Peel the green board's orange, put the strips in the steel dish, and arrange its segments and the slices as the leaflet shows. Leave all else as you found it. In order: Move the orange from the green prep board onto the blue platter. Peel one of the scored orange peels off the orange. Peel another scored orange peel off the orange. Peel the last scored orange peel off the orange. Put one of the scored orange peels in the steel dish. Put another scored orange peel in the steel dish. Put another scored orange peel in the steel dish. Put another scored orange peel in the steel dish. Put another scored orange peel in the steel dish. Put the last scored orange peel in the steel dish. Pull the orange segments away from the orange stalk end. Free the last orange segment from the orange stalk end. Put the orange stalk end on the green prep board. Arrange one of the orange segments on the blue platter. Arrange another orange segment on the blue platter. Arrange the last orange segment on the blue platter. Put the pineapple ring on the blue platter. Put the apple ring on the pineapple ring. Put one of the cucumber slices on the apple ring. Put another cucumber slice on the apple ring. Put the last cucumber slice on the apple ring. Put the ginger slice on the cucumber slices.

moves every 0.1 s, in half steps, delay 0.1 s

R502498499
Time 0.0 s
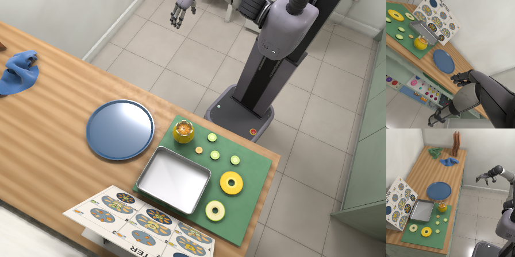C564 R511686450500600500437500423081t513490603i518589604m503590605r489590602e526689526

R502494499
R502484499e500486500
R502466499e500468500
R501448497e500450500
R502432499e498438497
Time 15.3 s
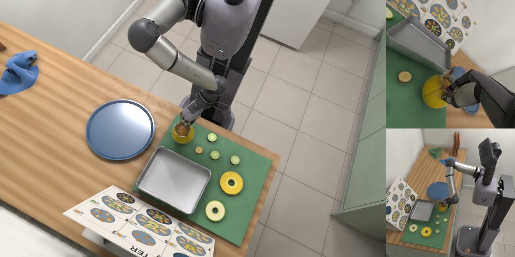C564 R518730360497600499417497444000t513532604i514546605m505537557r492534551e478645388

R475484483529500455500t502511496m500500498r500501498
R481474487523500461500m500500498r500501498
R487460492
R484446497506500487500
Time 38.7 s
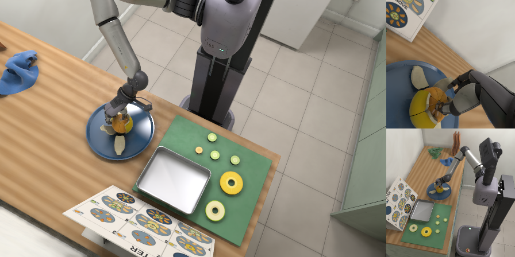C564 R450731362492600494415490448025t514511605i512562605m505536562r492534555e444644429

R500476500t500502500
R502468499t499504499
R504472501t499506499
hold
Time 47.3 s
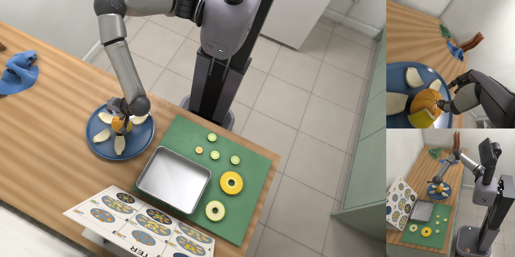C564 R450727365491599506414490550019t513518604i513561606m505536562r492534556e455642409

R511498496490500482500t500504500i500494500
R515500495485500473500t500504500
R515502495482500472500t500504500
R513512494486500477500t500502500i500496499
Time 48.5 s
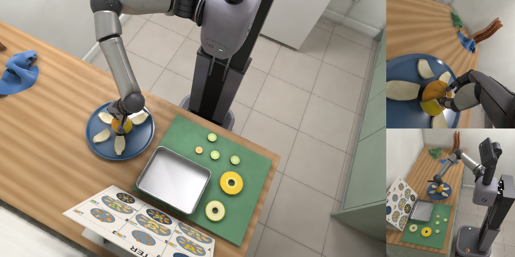C564 R453732364509600495414510551007t513524604i513552605m505537562r492534556e451645414

Ri499505501
hold
Ri499506501
Rt500495500i499511501
R506514498t500493500i499515501
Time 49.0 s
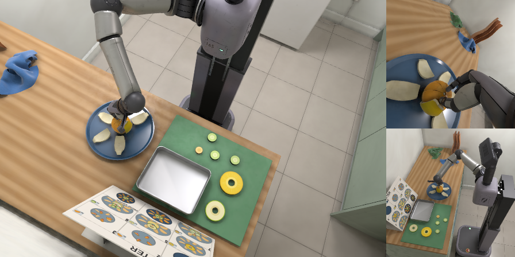C564 R453732364508600495414510550008t513524604i513552604m505537562r492534556e451645413

R508512497i499516502
R508512497t500493501i499517502
R508512497t499491501i498518502
R508514497i498517502e499512496
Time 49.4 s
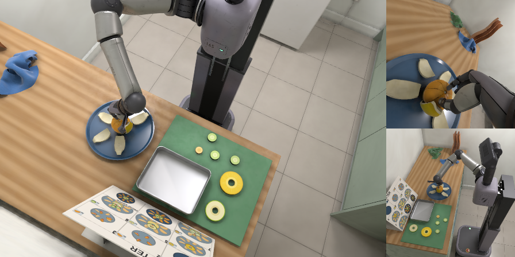C564 R454732363508600495414510550015t513520604i513558604m505537562r492534556e451645413

R506514498t500499500
Ri499512501
R503516501
R503512501t500501500i500506501
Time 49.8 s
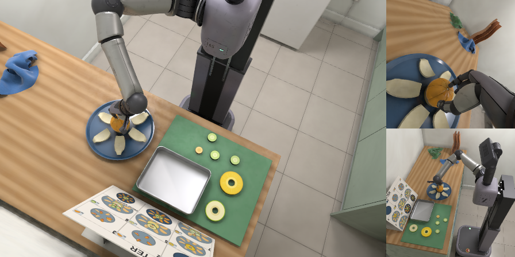C564 R454732363507600495414509550024t513517604i511569605m505536562r492534556e451646413

R504506499i501499501
R504494499i502490501
R506484498i502485501
R504474501i502485500
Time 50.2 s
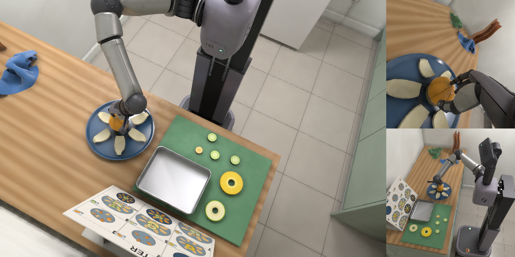C564 R454731363508600496414509550025t513517604i512573606m505536562r492534556e451646412

R503468501i501489499
R503470501i500495499
Ri500499500
hold
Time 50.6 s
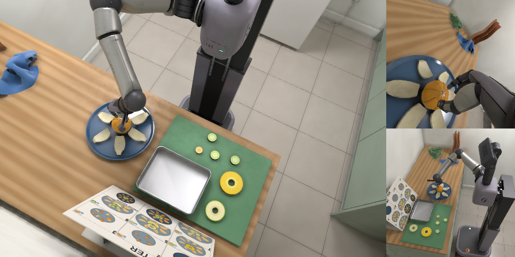C564 R454727363509599495414510550018t513518604i513560605m505536562r492534556e451643414

hold
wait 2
Rt500497501i499504501
Rt500488501i499513501
Rt500479500i500522499
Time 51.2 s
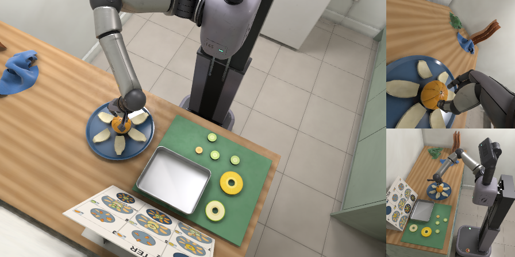C564 R454727363509599495414510550022t513516605i513564606m505536562r492534556e451643415

Rt500476498i500522497
Ri501515497
Rt500490498
hold
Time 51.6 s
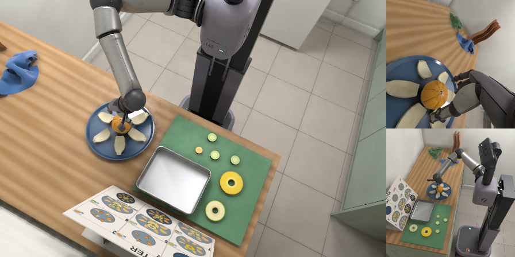C564 R454727363509599495414510550058t512492604i513587604m505536562r492534556e451643415

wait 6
R499512515499486503500t500507501i499492500
R494528534500472506500t500510499i499484492e484508527
R491548556501452508500t500512495i500483488
R489562573502438512500t500513488
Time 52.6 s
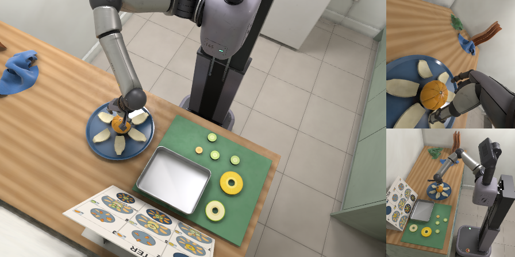C564 R454728364509600496412510546050t513495604i512579603m505536562r492534556e450643416

R489570580502430512500t500510488
R489568580502432512500t500504499i500498499
R493558568501442510500t500499500i500500499e477520546
R496544552503456508500t500501499i500499499e481518538
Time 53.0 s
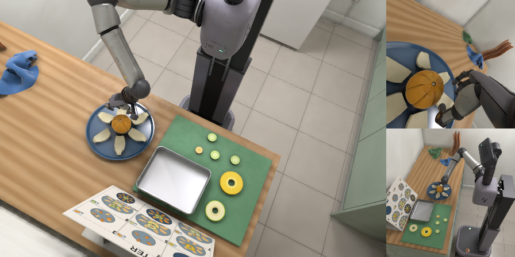C564 R451739376503600499401503514032t513508593i513569592m505536562r492534556e446645423

R500526532501472504500t500504497i500497499m500500499r500500499e487514525
R501514516t500500498i500501500m499500500r501500500
Rt500500498r500500501
Rm500500501r500500501
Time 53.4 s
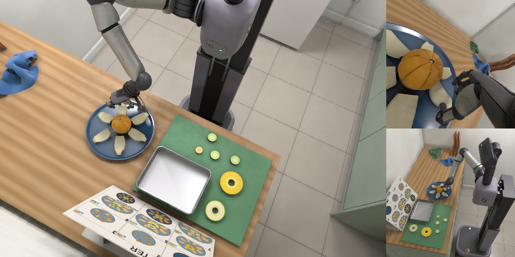C564 R450744382500600500400500495030t513510593i513567591m505536562r492534555e444647428

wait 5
R500498500
hold
hold
hold
hold
R503512501500510500500
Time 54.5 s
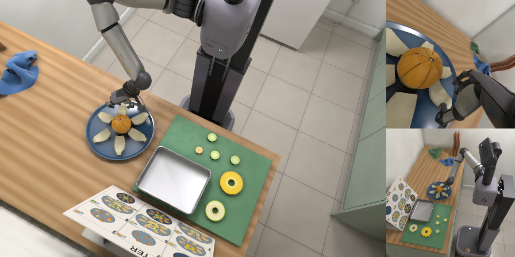C564 R450744383500600500400500494032t513509591i513570592m505536563r492534556e443648428

R501524504500520500500
R501534504500520500500
R501536504
R503534501
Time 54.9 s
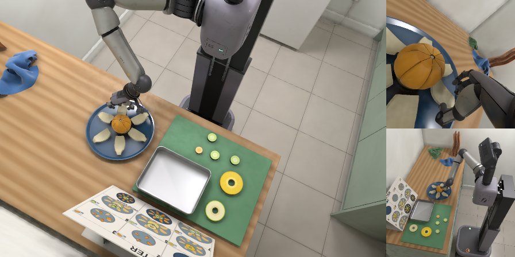C564 R450748383500600500400500502032t513509591i513570592m505536563r492534556e444649426

R503530501
R503520501501502502500
hold
R502504499
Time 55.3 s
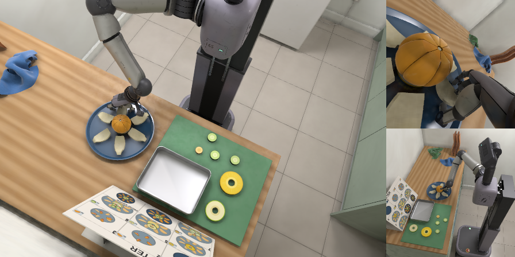C564 R450753383500600500400500504032t513509591i513570592m505536563r492534556e444653422

hold
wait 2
Rt500504499i500495500
hold
Ri501495500
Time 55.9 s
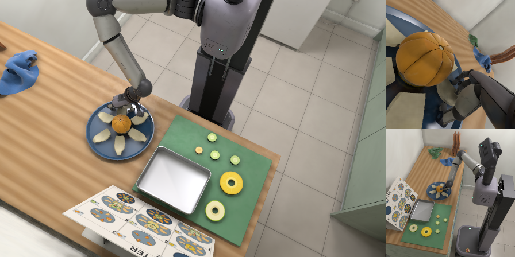C564 R450753383500600500400500504030t513510591i513569592m505536563r492534556e444653422

Rt501505500i501495500
Ri501495500
Rt501500500i500499500r500500499
Rt500502500i500497499m500500499
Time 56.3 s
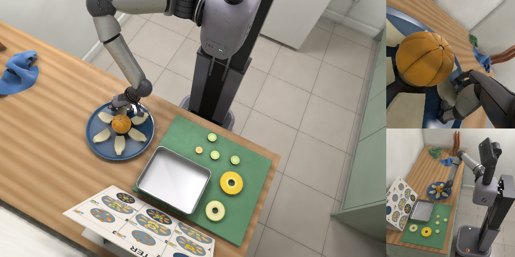C564 R450753383500600500400500504024t513514591i514564592m505536563r492534556e444653422

Rt500503499i500496498m500500497r500500497
R502486499t500504499
R502464499t500504499i500496499m500500497r500500497
R502440499m500500498
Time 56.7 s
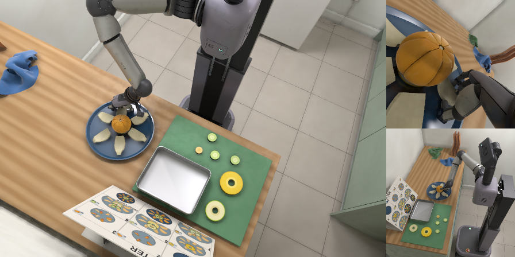C564 R450753383500600500400500504023t513514590i514563591m505537560r492534554e444653422

R502426499m500500498r500501498
R504418499
R505412496e497460547
R516412484500498500500t501503500i501496500e502460533
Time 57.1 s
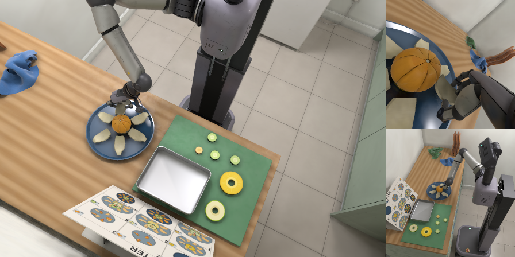C564 R450743383500600500400500504021t513515590i514562591m505537558r492535551e444647427

R532416464500494500500
R554432436500490500500
R575454408500488500500t500505499i500495499
R590476390500486500500
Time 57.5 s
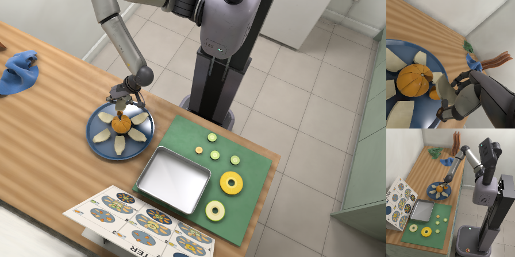C564 R453730379500600499400500502021t514515591i514562592m505537558r492535551e445641429

R599490381500484500500e562500381
R605498377500482500500e568510382
R606500376499482498500e573518389
R606500376499482498500e579522396
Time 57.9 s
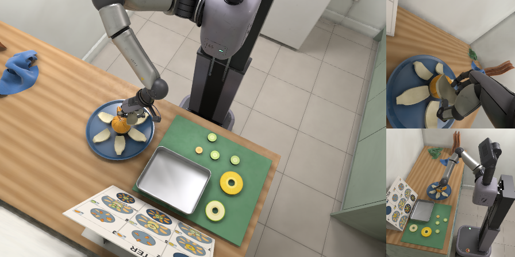C564 R467727361499600500400499494021t513516591i514562592m505537558r492535551e454639411

R606498376499482498500e584526403
R606500376500482500500e588532410
R605502377500482500500
R594516389497484499500
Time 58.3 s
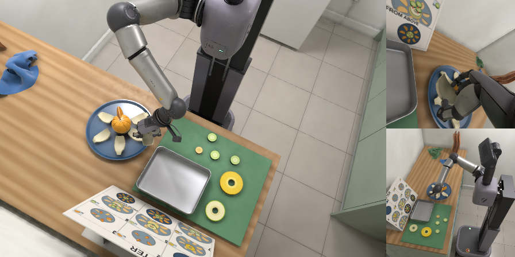C564 R483728342500600500401500485021t513516591i514562592m505537558r492535551e467643396

R576536412497486499500
R552554441
R529564467
R514556485e522544482
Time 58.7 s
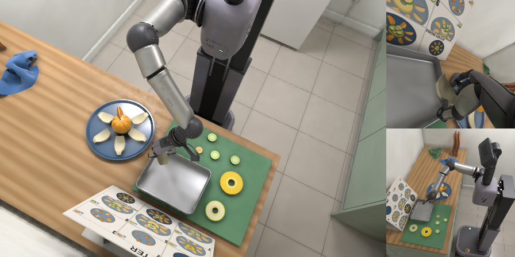C564 R496732327500600500403500478021t513516591i514562592m505537558r492535551e480650386

R504536494e509530491
Re499516498
hold
hold
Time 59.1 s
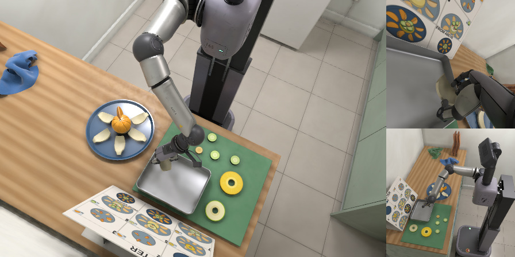C564 R497739325500600500403500477021t513516591i514562592m505537558r492535551e483655383

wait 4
R501500504
hold
hold
hold
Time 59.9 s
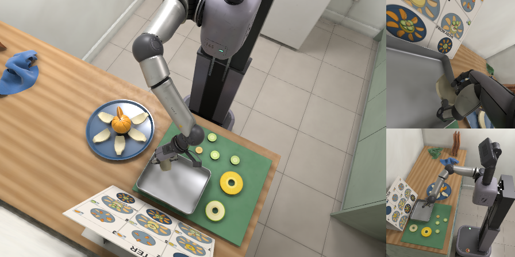C564 R497739325500600500403500477021t513516591i514562592m505537558r492535551e482655383

R503514501
R503530501
R503544501
R502548499
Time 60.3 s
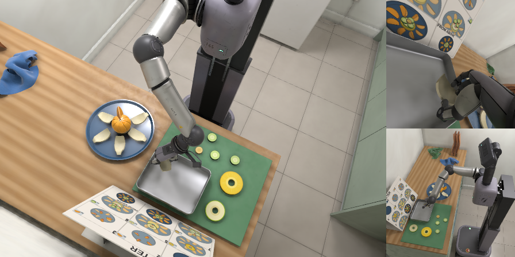C564 R497742325500600500403500477021t513516591i514562592m505537558r492535551e483656383

R503550501
R501546502
R501534502
hold
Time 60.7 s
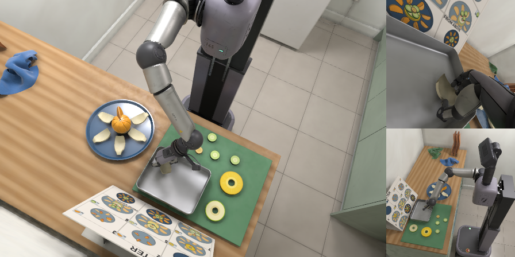C564 R497749325500600500403500477021t513516591i514562592m505537558r492535551e485661382

hold
hold
hold
Rt500502499i501497499
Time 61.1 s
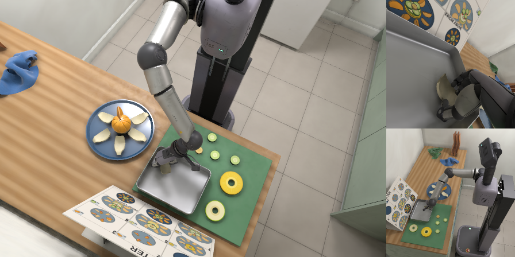C564 R497751325500600499403500477021t513516591i514561592m505537558r492535551e485663382

Rt500500501i500500501
Rt500498500i500502500
Rt499497500i499503500
Rt499496500i499504500
Rt499493501i499507500m500500501r500500501
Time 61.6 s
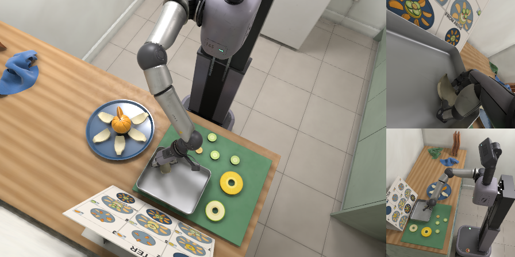C564 R497751325500600499403500477023t513514591i513564592m505537558r492535551e485663382

Rm500500503r500499503
Rt500498500i500503500m500500504
Rr500499503
Rr500500502
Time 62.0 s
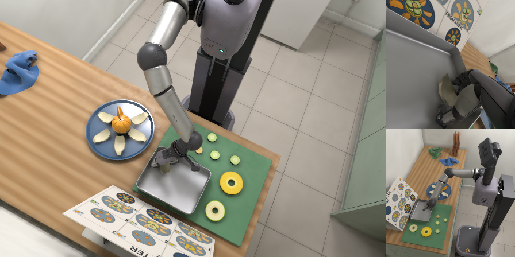C564 R497751325500600500403500477033t512508591i513570592m505536560r492534553e485663382

R503486501m500500501
R503464501500498500500e489482504
R503440501
R499422504
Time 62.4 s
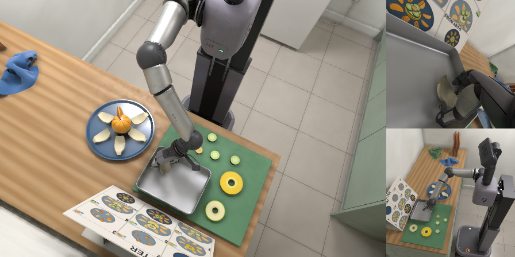C564 R497749325500600500403500476032t512509591i513570592m505536562r492534555e485662382

R475422513503502501500
R436438530503508501500e446450533
R395460545503514501500e425460546
R367480557500518500500e410470559
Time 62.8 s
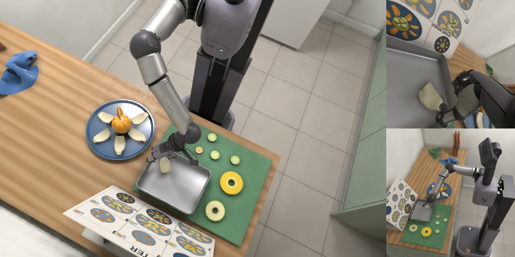C564 R492738328500600500403500478032t512509591i513570592m505536562r492534555e480654384

R354492561500518500500e410474566
R349496565500518500500e413482569
R354504563500518500500e421490568
R364516560500518500500e432502563
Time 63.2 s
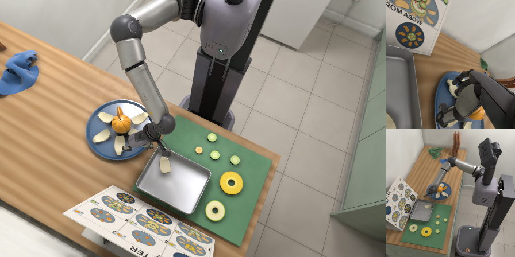C564 R470736336500600500401500487032t512509591i513570592m505536562r492534555e467650394

R392532549500514500500e451516544
R428548532e472528522
R464550518
hold
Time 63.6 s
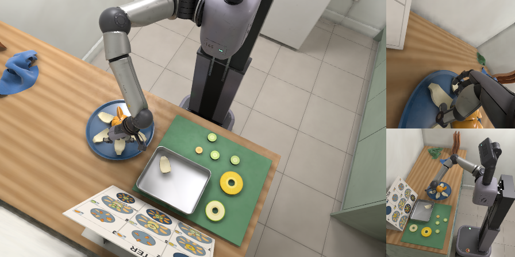C564 R453741343500600500400500494032t512509591i513570592m505536562r492534555e458651402

hold
R501504502
hold
hold
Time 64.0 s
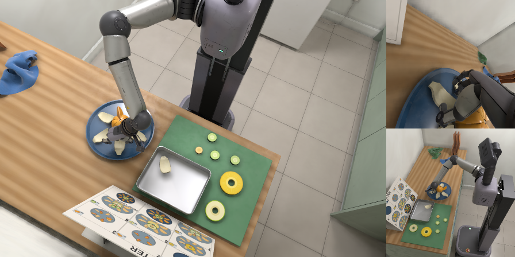C564 R452745344500600500400500494032t512509591i513570592m505536562r492534555e457653401

hold
hold
hold
R504498499
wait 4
R501512502500504500500
R501524502500506500500
R501532502
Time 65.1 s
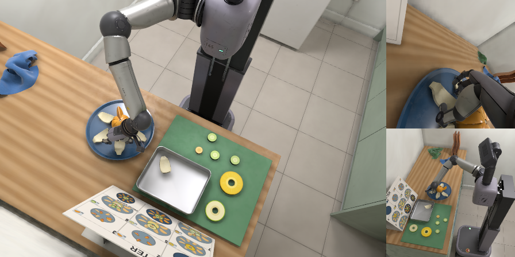C564 R452746344500600500400500495032t512509591i513570592m505536562r492534555e458654401

R503532501501504502500
R503530501
R503528501
R502520499
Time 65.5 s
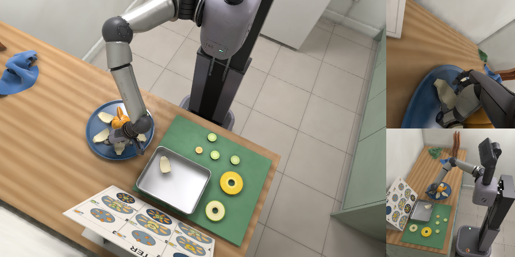C564 R452751344500600500400500497032t512509591i513570592m505536562r492534555e459657399

hold
hold
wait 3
Rt501503500i500496500
Rt501505500i500495500
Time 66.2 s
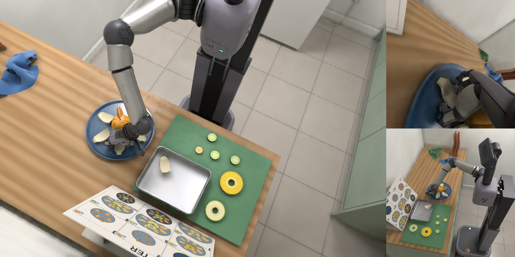C564 R452753344500600500400500497031t512509591i513570592m505536562r492534555e459659398

hold
Rt501504500i501495500
Rt501504500i501495500
Rt500499500i500499500
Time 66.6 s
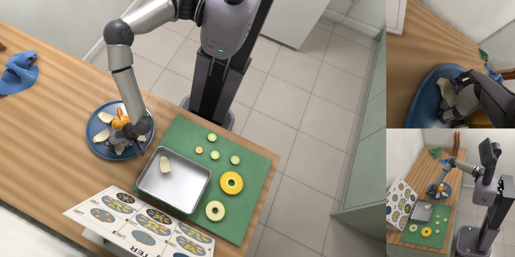C564 R452753344500600500400500497024t513514591i513565592m505536562r492534555e459659398

Rt499502499i500497499m500500499r500500499
R503500501t499503499m500500498r500500498
R503496501t500505499i500496499m500500497
R503474501i501496499m500500497r500500498
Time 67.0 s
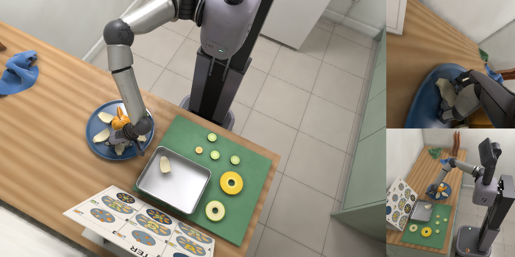C564 R452753344500600500400500497023t513514591i513564591m505536561r492534554e459659398

R503450501r500500498
R502426499i501496499m500500498e487454523
R509416495r500501498e489454523
R528416476500496500500
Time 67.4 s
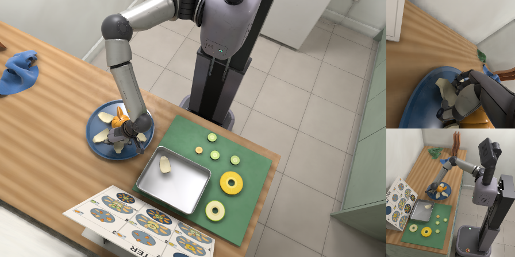C564 R452746344500600500400500497023t513515591i514563591m505537558r492534552e459655400

R552424453500492500500
R581446427500486500500
R604468407500484500500
R617486394500482500500e585524425
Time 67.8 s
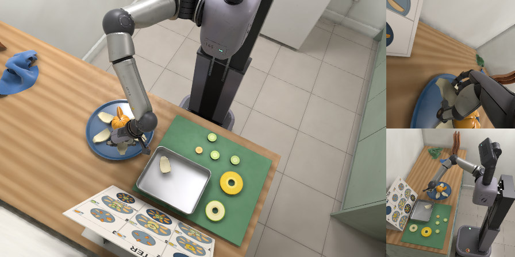C564 R460735337500600500400500493023t513515591i514563591m505536558r492535551e461650399

R623496388500480500500e597538424
R625498387500480500500e603548430
R622502392500480500500e611554436
R600516414497484499500
